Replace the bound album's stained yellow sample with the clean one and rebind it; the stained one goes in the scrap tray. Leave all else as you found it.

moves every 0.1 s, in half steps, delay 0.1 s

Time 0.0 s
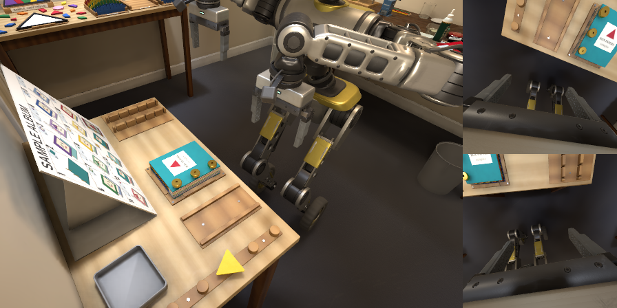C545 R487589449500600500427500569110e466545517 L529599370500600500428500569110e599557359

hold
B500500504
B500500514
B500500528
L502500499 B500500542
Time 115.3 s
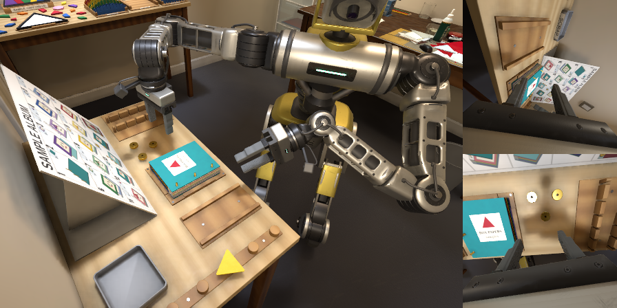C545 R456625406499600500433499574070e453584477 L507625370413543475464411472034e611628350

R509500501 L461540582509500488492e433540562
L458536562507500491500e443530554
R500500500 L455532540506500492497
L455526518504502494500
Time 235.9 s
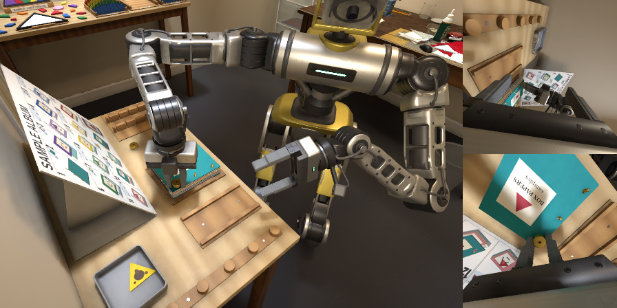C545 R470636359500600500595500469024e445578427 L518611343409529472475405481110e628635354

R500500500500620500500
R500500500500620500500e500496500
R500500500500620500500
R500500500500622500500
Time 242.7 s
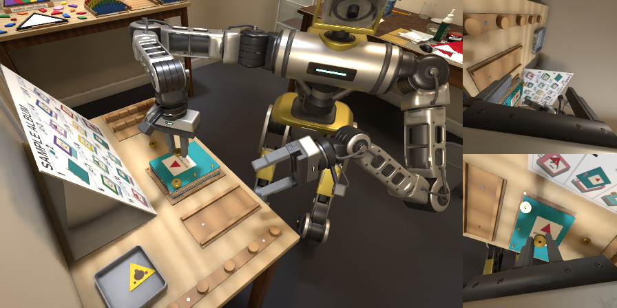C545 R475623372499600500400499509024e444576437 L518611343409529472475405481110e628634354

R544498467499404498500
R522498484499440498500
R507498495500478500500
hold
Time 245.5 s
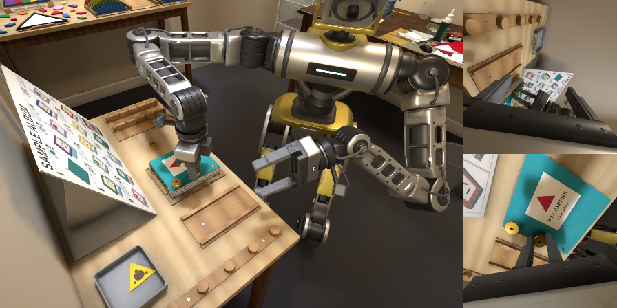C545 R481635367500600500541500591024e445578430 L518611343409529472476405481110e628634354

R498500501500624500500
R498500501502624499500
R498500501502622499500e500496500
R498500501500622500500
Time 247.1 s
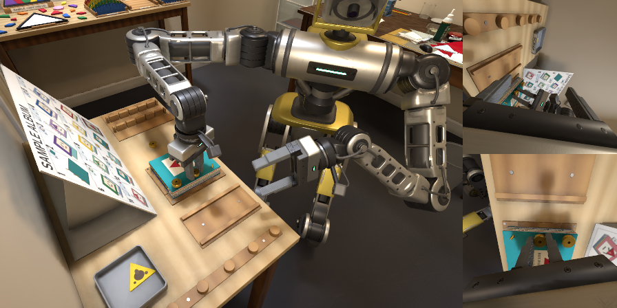C545 R481635367500600499433500426024e444578430 L518611343408529472476405481110e629634354

hold
hold
R498500501500498500510
R498500501500498500507
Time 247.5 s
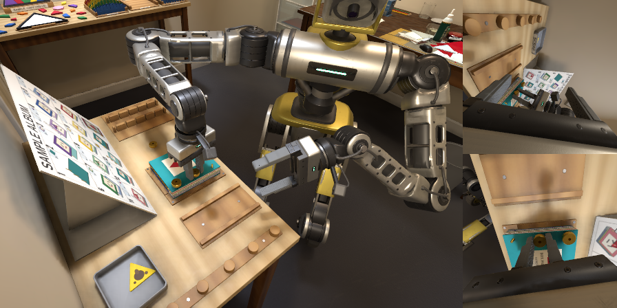C545 R481635367500600499432500427032e444578430 L518611343408529472476405481110e629634354

hold
hold
R502500499500492500500
R502500499500450500500
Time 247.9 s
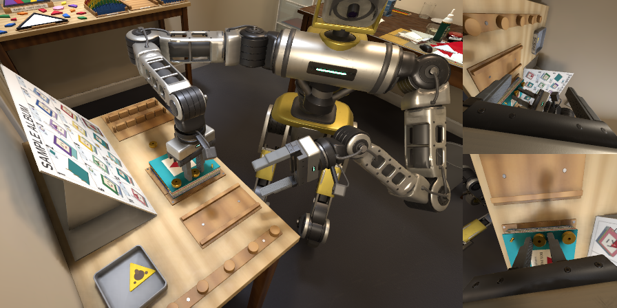C545 R481635368500600499433500426031e444578430 L518611343408529472476405481110e629634354

R500500500500406500500
R500500500500384500500e502494499
R500500500500378500500
R499500498500378500500
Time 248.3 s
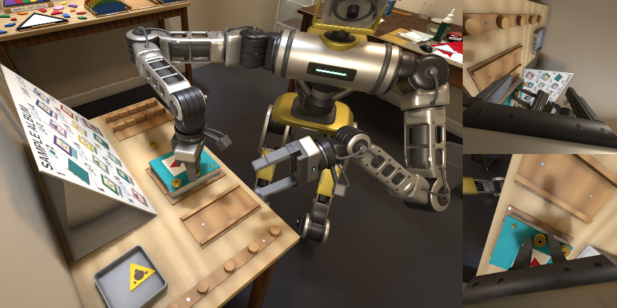C545 R481635367500600500505500400031e445578430 L518611343409529472475405481110e628635354

R500500500500378500500
R500500500500378500500
R500500500498378501500e500498500
R500500500498378501500
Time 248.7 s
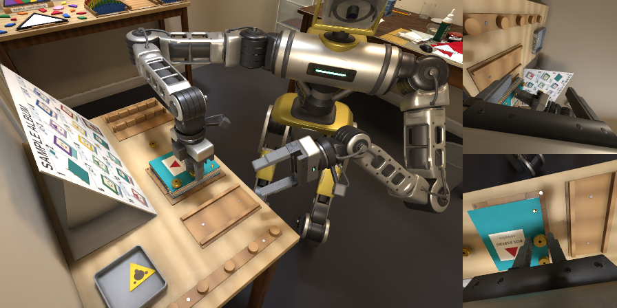C545 R481635367500600500581500441031e445579430 L518611343408529472476405481110e628634354

R500500500500378500500
R500502500500378500500
R500500500500378500500e501498502
R501500502500378500500
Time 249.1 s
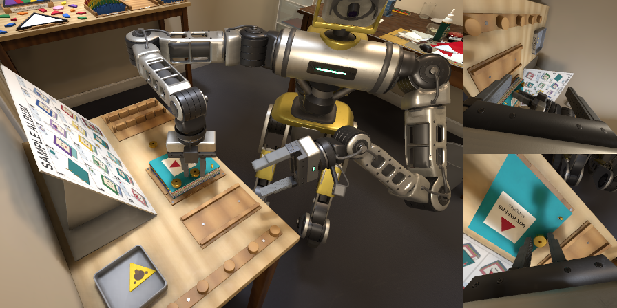C545 R481635367500600500596500526031e445579430 L518611343409529472475405481110e629634354

R500500500500378500500
R500500500500378500500
R500500500500378500500e501496502
R500500500500378500500
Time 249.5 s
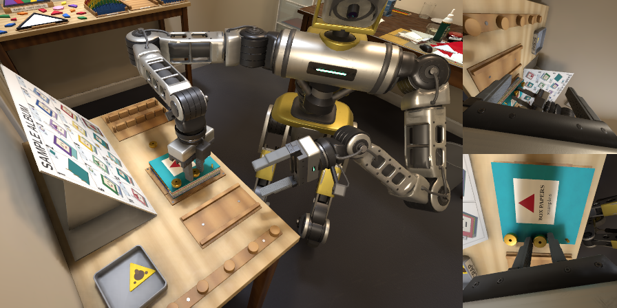C545 R481635368500600500540500592031e445579430 L518611343409529472475405481110e628634354

R499498498499378498500
R500500500499378498500
R500500500500378500500
R500500500500378500500e500494500
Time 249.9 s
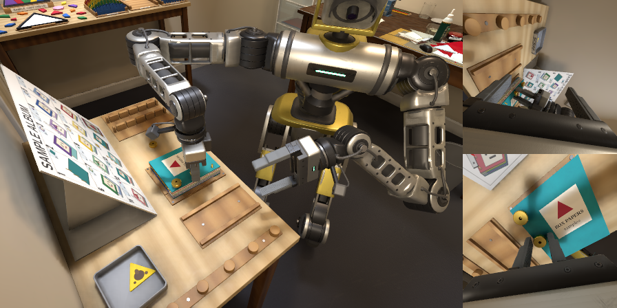C545 R481635367500600500453500588031e444579430 L518611343408529472476405481110e628635354

R500500500500378500500
R500500500500378500500
R500502500500378500500
R500500500500378500500
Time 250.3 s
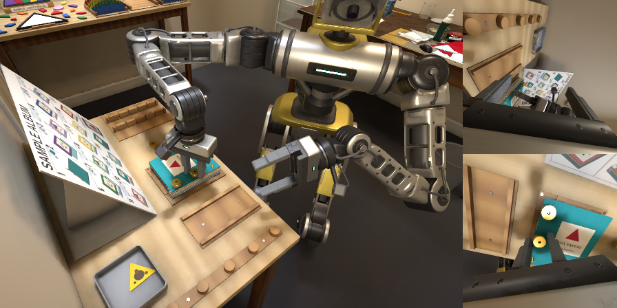C545 R481635367500600500402500518031e445579430 L518611343408529472476405481110e628634354

R500500500498386501469
R500500500498428501500e501494502
R498500501500474500500
hold
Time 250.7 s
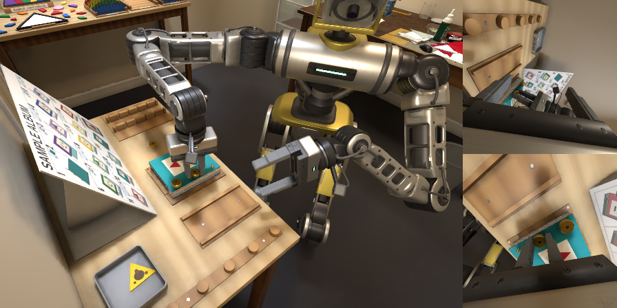C545 R481635367501600500407500464024e445578430 L518611343408529472476405481110e629634354

R498500501501508502500
R498500501501550502500
R498500501500596500500
R498500501500618500500
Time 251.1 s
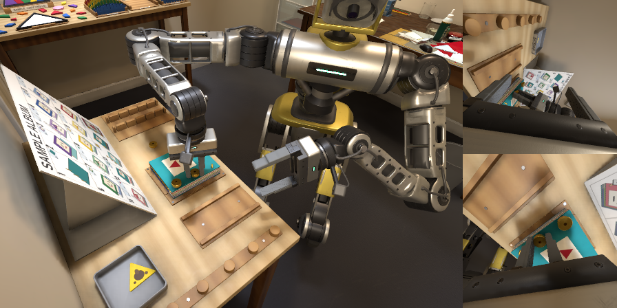C545 R481635367500600500400500499024e445579430 L518611343408529472476405481110e629634354

R498500501500622500500
R498500501500622500500e502496499
R498500501502622499500
R498500501502622499500
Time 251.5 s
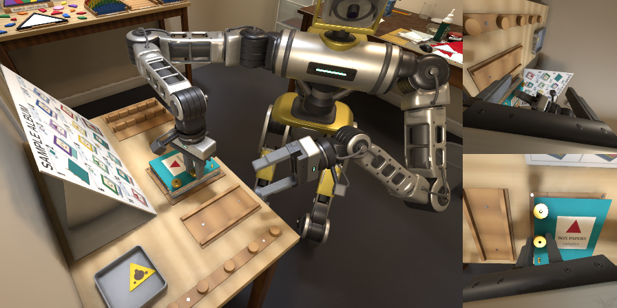C545 R481635367500600500436500577024e445579430 L518611343409529472475405481110e629634354

R498500501500624500500
R498500501501624502500
R498500501501624502500e501496497
R498500501500622500500
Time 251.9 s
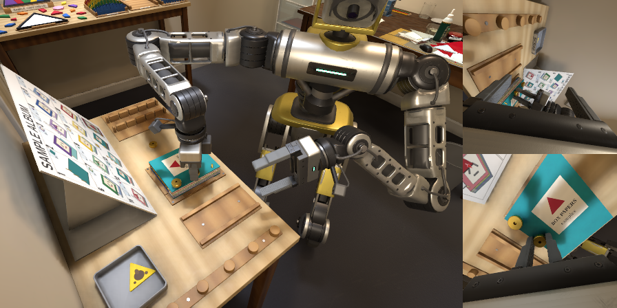C545 R481635367500600500520500598024e445579430 L518611343408529472476405481110e629634354

R498500501500622500500
R498500501502624499500
R498500501502624499500e501494497 Le499500498
R498500501502622499500
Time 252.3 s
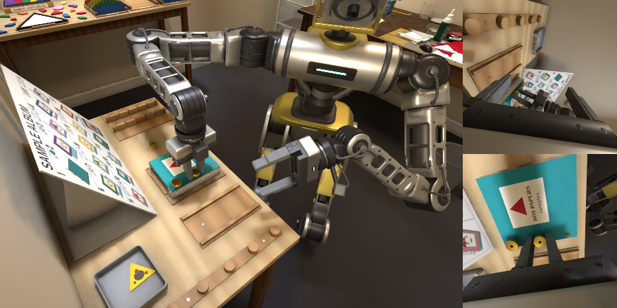C545 R481635367500600500589500545024e445579430 L518611343408529472476405481110e629634354

R498500501501622502500
R498500501503624501500
R498500501502624499500
R498500501500622500500e501494502
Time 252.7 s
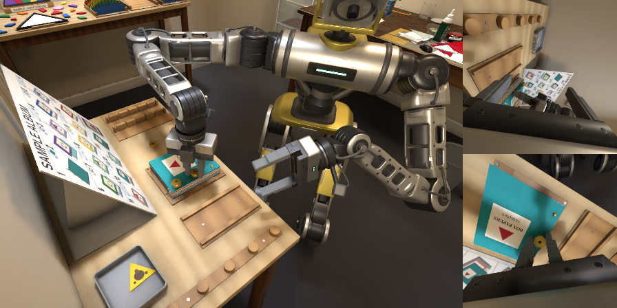C545 R481635367500600500591500459024e445579430 L518611343408529472476405481110e629634354

R497500499500622500500
R497500499500624500500
R497500499500624500500 L500500500
R498500501500622500500
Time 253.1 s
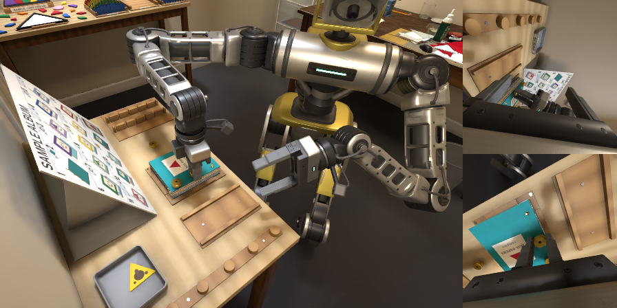C545 R481635367500600500525500403024e445578430 L518611343408529472476405481110e629634354

R498500501501622502500
R498500501500624500500e501494502
R498500501500616500500
R498500501502574499500
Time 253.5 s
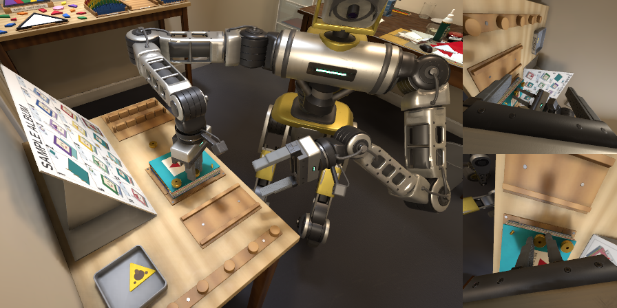C545 R481635367500600499441500419024e445578430 L518611343408529472476405481110e629634354

hold
hold
hold
R498500501500500500510
R498500501500500500507
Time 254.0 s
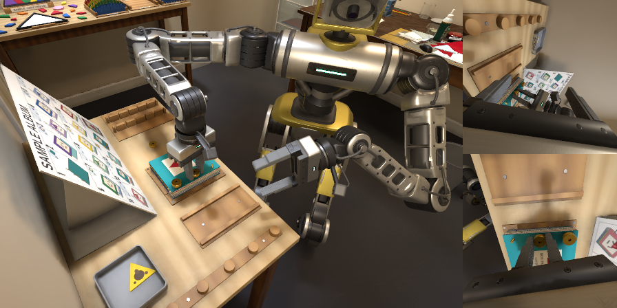C545 R481635367500600500432500427024e444578430 L518611343408529472476405481110e629634354

hold
hold
R500500500500474500500
R500500500500426500500
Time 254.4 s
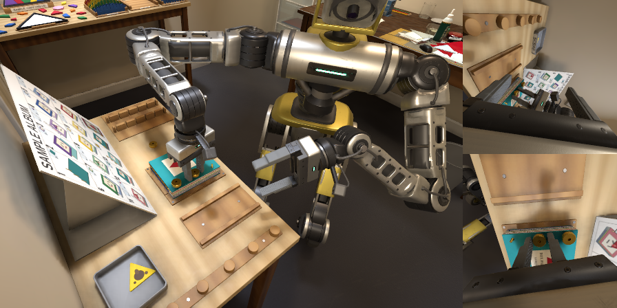C545 R481635367500600500437500422031e444578430 L518611343408529472476405481110e629634354

R500500500500392500500
R502500499500380500500
R500500500500378500500e501496497
R500500500500378500500
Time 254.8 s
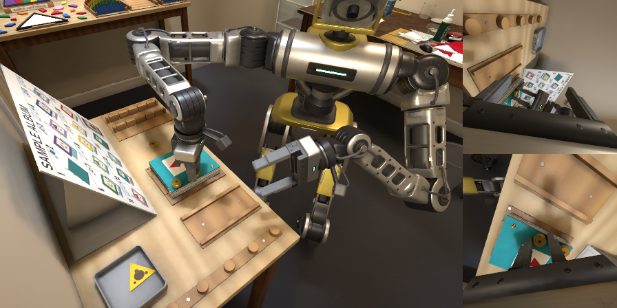C545 R481635368500600500505500400031e445579430 L518611343408529472476405481110e629634354

R500500500498378501500
R500502500498378501500
R500500500500378500500
R500500500500378500500e502494499
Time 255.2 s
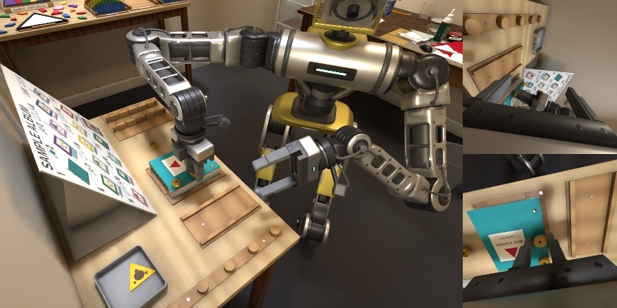C545 R481635368500600500581500441031e445579430 L518611343408529472476405481110e629634354

R500500500500378500500
R500498500500378500500
R500500500500378500500
R500502500500378500500
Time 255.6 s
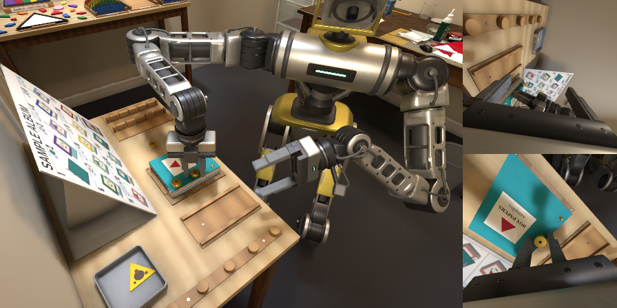C545 R481635367500600500596500527031e445579430 L518611343409529472475405481110e628635354

R500500500499378498500e499494504
R500500500499378498500
R499498498500380500500
R500500500500380500500
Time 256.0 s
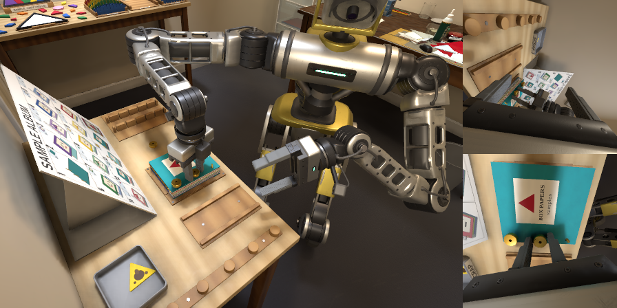C545 R481635367500600500540500592031e445578430 L518611343408529472476405481110e628634354

R500500500500378500500
R500500500500378500500
R500500500500378500500e500496500
R500500500500378500500
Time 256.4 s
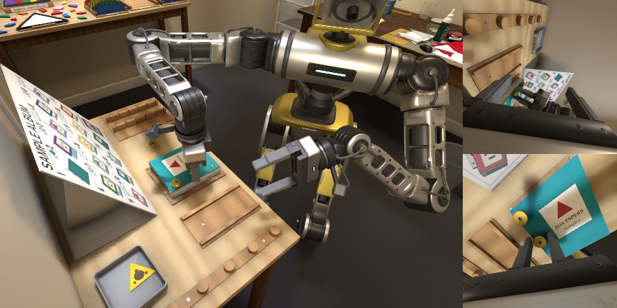C545 R481635367500600500453500589031e445579430 L518611343408529472476405481110e628634354

R500500500498378501500
R500502500500378500500
R500500500500378500500
R500498500500378500500e501494502
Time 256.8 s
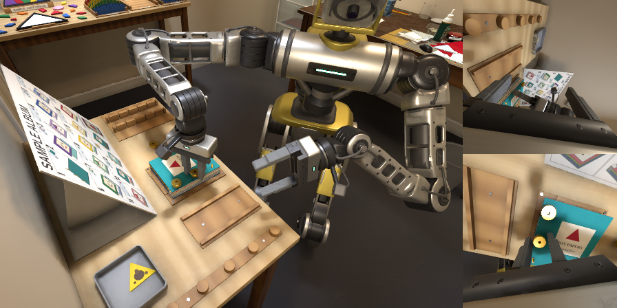C545 R481635367500600500402500519031e445579430 L518611343408529472476405481110e629634354

R500500500500406500469
R500500500500452500500
hold
hold
